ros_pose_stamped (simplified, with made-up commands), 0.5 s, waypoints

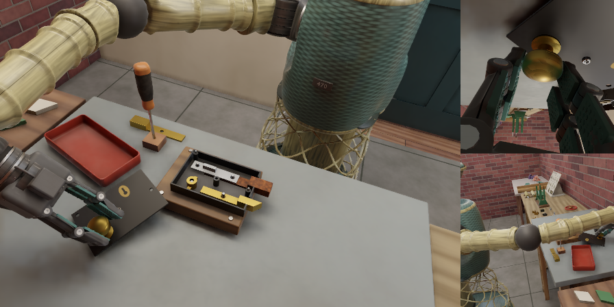R 930 -160 58, -28 63 -72, -96 -21 20, 36. Camera 1107 144 540, -64 -30 -70, -49 87 8
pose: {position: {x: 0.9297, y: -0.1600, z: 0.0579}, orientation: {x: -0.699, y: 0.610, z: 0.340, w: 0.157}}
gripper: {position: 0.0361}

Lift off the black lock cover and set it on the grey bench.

pose: {position: {x: 0.9299, y: -0.1585, z: 0.0588}, orientation: {x: -0.698, y: 0.611, z: 0.339, w: 0.153}}
gripper: {position: 0.0263}
